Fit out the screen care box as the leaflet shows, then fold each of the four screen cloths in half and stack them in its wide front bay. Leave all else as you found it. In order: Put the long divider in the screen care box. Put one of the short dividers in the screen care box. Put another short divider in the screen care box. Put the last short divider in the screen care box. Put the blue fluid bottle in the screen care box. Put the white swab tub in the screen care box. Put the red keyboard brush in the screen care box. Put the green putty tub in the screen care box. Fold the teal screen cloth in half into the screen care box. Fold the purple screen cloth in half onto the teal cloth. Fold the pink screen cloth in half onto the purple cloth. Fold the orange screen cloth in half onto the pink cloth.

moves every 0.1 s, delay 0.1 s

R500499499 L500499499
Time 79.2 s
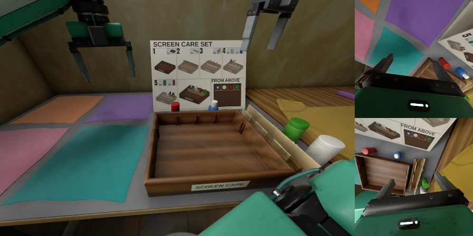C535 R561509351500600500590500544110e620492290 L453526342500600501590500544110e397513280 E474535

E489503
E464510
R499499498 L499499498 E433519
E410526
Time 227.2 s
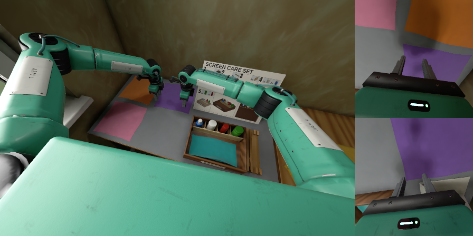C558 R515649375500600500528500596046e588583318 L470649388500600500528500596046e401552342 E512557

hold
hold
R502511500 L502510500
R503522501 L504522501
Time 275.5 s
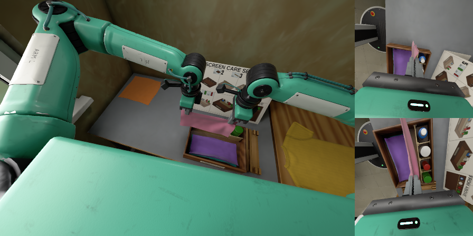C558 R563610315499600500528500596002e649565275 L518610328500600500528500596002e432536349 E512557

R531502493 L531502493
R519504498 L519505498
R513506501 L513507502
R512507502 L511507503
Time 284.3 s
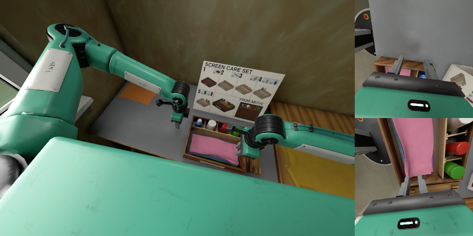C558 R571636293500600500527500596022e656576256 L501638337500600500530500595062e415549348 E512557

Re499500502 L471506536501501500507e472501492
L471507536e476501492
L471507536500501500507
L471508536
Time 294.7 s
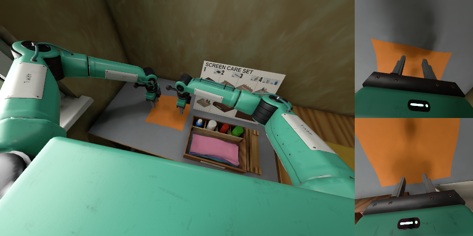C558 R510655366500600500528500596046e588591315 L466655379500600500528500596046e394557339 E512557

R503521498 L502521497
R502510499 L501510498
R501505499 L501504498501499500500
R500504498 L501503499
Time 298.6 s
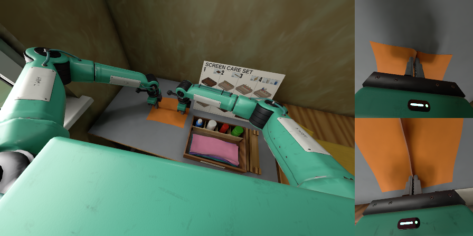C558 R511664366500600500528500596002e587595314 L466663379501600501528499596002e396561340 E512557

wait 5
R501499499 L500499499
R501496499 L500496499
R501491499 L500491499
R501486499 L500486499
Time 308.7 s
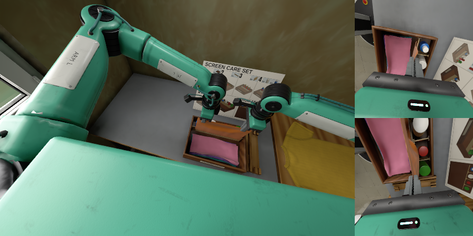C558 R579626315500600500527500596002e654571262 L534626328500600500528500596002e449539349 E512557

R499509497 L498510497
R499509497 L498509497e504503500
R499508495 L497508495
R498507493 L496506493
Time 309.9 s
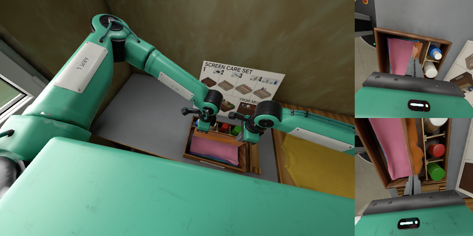C558 R576638306500600500527500596002e655576258 L531638319500600500528500596002e452546350 E512557

R496512486 L495512486
R496512486 L495513486
R495513485 L494513486
R495512486 L494512487
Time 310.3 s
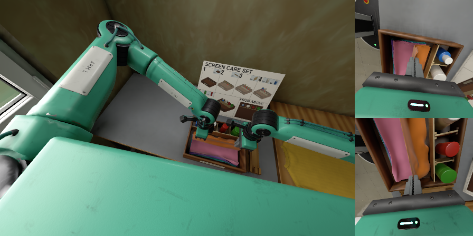C558 R574644300500600500527500596002e655579256 L529644313500600500528500596002e454549350 E512557

R497506491 L496507491
hold
R500500499
hold
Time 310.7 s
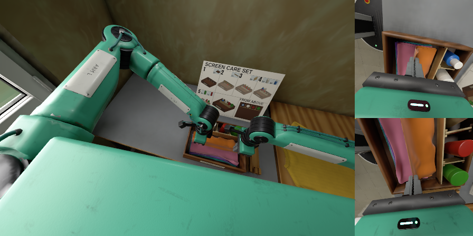C558 R573646298500600500527500596002e655580255 L528646310500600500528500596002e455551350 E512557

hold
hold
hold
R498504492e501499499 L496504493
R496510486 L495510486
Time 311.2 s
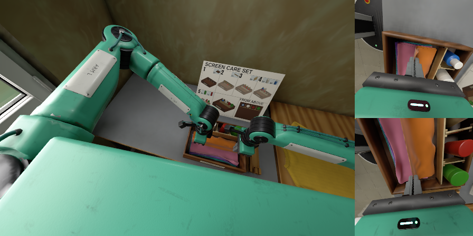C558 R573647298500600500527500596002e655580255 L528647310500600500528500596002e455551350 E512557

R495512483 L494512483
R496511484 L495511484e508507499
R497508487 L495509487500499500500
R497506490 L496506490
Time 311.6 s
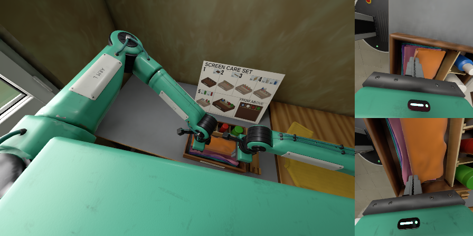C558 R571653291500600500527500596002e655583253 L526652303500600500527500596002e458555349 E512557

R498505491 L497504492
R498504491 L497504492
R498504491 L497504492
R498504492 L497504493
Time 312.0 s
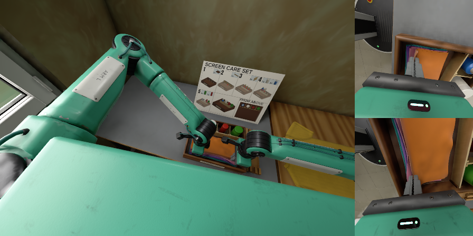C558 R571655287500600500527500596002e654584252 L526654300500600500527500596002e460557349 E512557

R499502495 L497503495
hold
hold
hold
R499500499500500500514 L498499500500500500515
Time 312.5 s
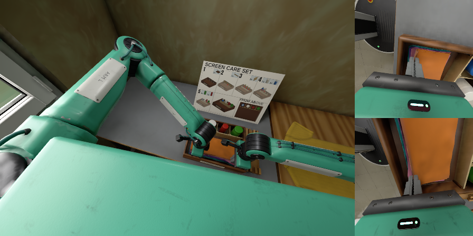C558 R571655287500600500527500596002e655584251 L526655299500600500527500596002e460558349 E512557

R499500499500500500507 L498499500500500500507
hold
R499499499
hold
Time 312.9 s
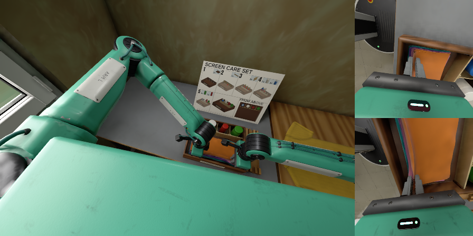C558 R571656286500600500527500596008e655584251 L525655299500600500527500596008e460558349 E512557

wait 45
R499499499500500500508 L499499499500500500508
hold
hold
hold
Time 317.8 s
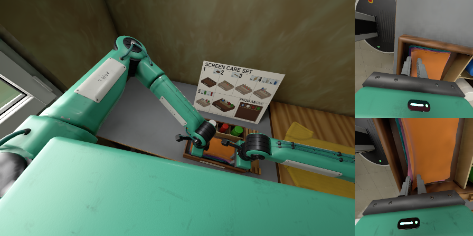C558 R571656286500600500527500596016e655584251 L525655299500600500527500596016e460558349 E512557

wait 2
R499498499 L499498499
R499495498 L499496498
R498493497 L498494497
R498493497 L498493496
R498491498 L499491497
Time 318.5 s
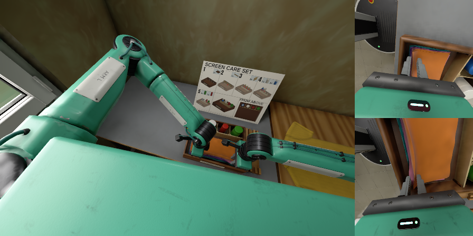C558 R570654286500600500527500596016e655584251 L525653299500600500527500596016e460557349 E512557

R499489498 L499489499
R499488499 L499488500
R499487499 L499488499
R499483503500500499508 L499483503501500500508
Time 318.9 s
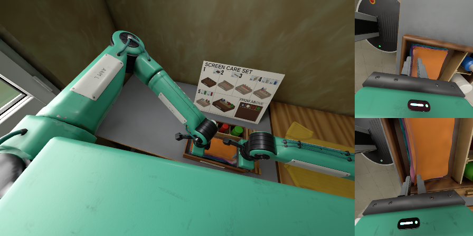C558 R570649285500600500527500596016e655582251 L525648298500600500527500596016e459554349 E512557

R500477511 L499476510
R499471516500500500515 L499471516500500500511e486476501
R499469517 L499470518
R499477513 L499477513
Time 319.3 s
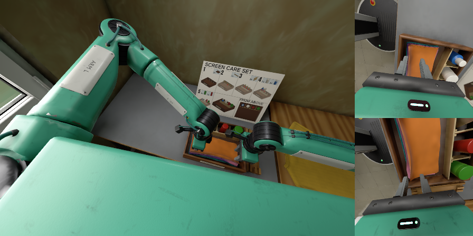C558 R570637291500600500527500596032e655577255 L525637304500600500527500596033e454544350 E512557

R499489506 L499489505
hold
hold
hold
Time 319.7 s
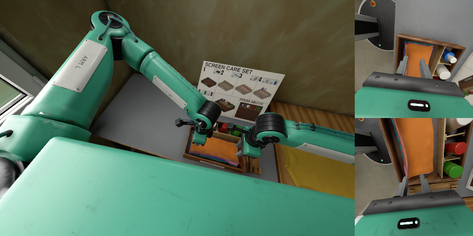C558 R570635293500600500527500596032e655576256 L525634306500600500527500596033e453543349 E512557

R493506501500500500489 L483494504500500500511
R486514502500500500478 L467488508500500500522
R482517503 L460486510
R483516503500500500489e490512517 L461487509500500500511e456487498
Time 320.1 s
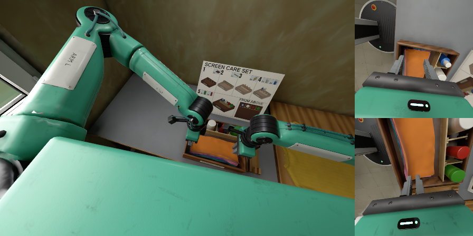C558 R566640294500600500527501596010e652581261 L514631309500600500527500596055e440539350 E512557

R485516503 L462487508e456486495
R486517503 L462486508500500500511e453488492
R487518502 L462487508e452490490
R489520501 L462488508500500501508e454491488
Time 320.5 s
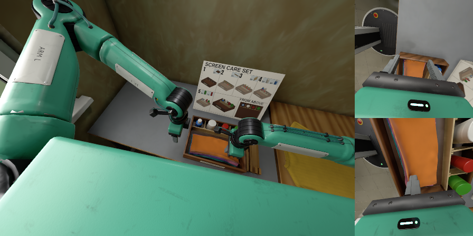C558 R560647296500600499527501596000e648586267 L498625313501600500527499596077e420533346 E512557

R491522501 L467489507e459493488
R492521500 L472491506500500500508e464495487
R494513497 L475492505
R496505494 L475493505500500500509
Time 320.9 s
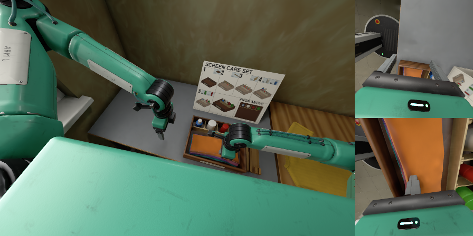C558 R557656296500600499527501596000e645591269 L485621316501600500527499596093e403531341 E512557

R497501492 L474492505
R497501492 L474492505500500501508
R498502492 L474492505
R498502492 L477493504
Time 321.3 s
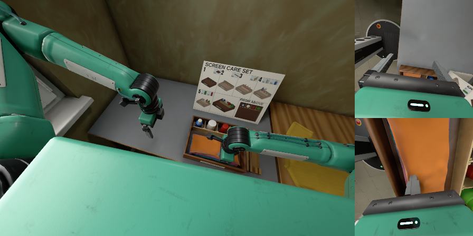C558 R556657293500600500527500596000e645593268 L474618319500600500527500596110e389531333 E512557

R498502492 L486496502
R498501492 L495498500
R499496495
R500491497
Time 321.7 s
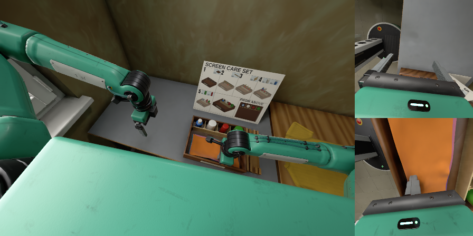C558 R556657290500600500527500596000e645594268 L471617319500600500527500596110e384531330 E512557

R499488498
R499487499
R499479504
R498470509
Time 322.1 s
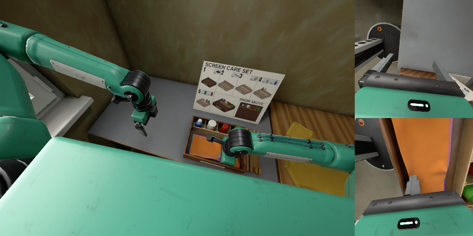C558 R555651291500600500527500596000e645591269 L471617319500600500527500596110e384531330 E512557

R497466511
R497468510
R499480506
hold
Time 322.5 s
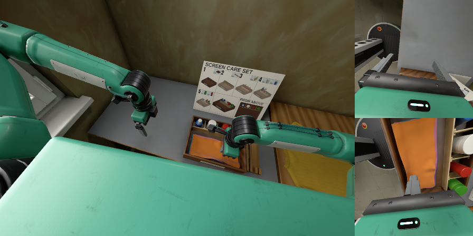C558 R554638295500600500527500596000e645586274 L471617319500600500527500596110e384531330 E512557

hold
R500500499
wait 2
L500500500e501497500
hold
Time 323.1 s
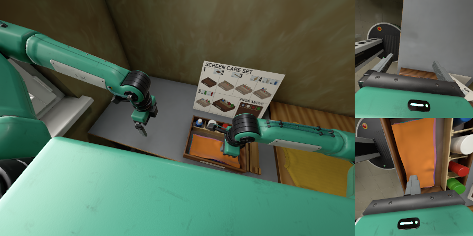C558 R554638295500600500527501596000e645586274 L471617319500600500527500596110e384531330 E512557

hold
L500499499
hold
hold
R511485499500500500528
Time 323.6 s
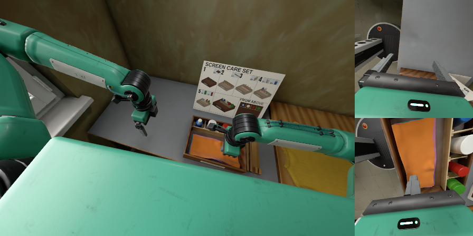C558 R554638295500600500527501596000e645586274 L471617320500600500527500596110e385530330 E512557

R521471498501500500540e517474484
R524465498501500499540
R524467498500500499540
R528473497499500500523
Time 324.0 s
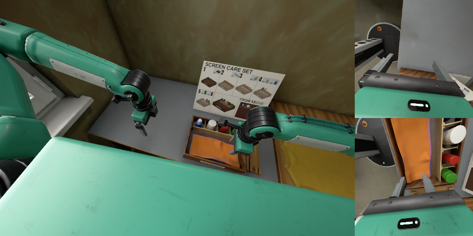C558 R564625295500600500527499596066e652575266 L471617320500600500527500596110e384530330 E512557

R522485497
R510495498
R501499499
hold
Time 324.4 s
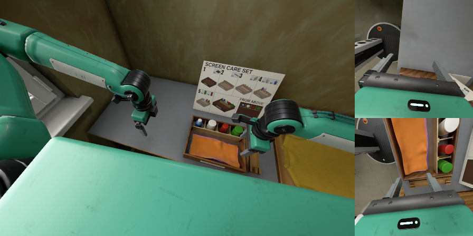C558 R570621294500600500527501596069e656571259 L471617320500600500527500596110e384530330 E512557

hold
R517495503500500500540
R535491507500500500540
R542489507500501500536
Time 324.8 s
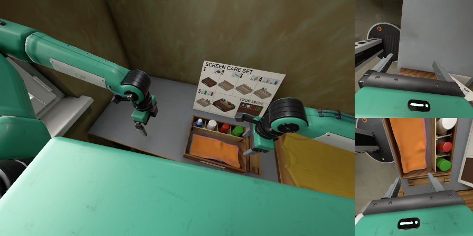C558 R577619295500600499527501596096e659568251 L471617320500600500527500596110e385530330 E512557

R542489508
R541489509501500499500
R540489509
R541489509
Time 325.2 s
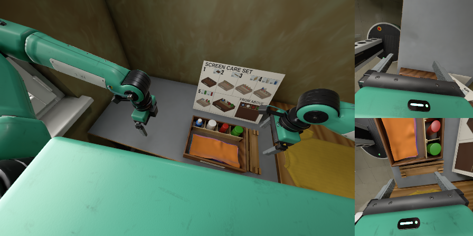C558 R595615299500600500527500596110e662562235 L471617320500600500527500596110e384530330 E512557

R539490508
R523493504
R508497501
hold
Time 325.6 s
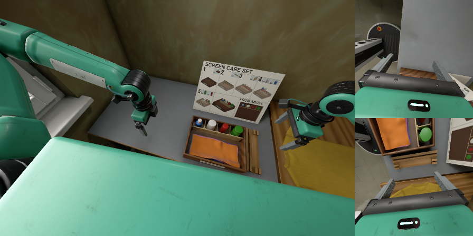C558 R606612302500600500527500596110e663560228 L471617320500600500527500596110e384530330 E512557

hold
hold
hold
hold
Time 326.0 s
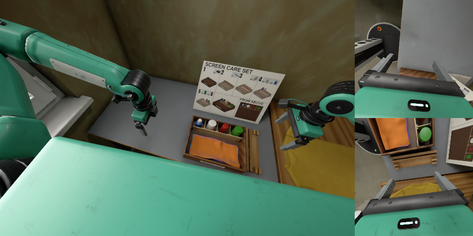C558 R606612302500600500527500596110e663560228 L471617320500600500527500596110e384530330 E512557

hold
hold
hold
hold
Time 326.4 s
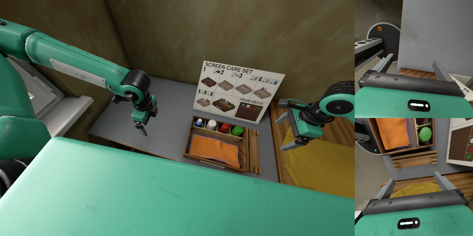C558 R606612302500600500527500596110e663560228 L471617320500600500527500596110e384530330 E512557

hold
hold
hold
hold
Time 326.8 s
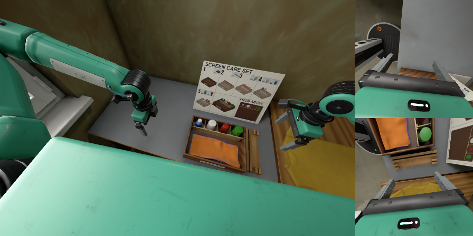C558 R606612302500600500527500596110e663560228 L471617320500600500527500596110e384530330 E512557

done
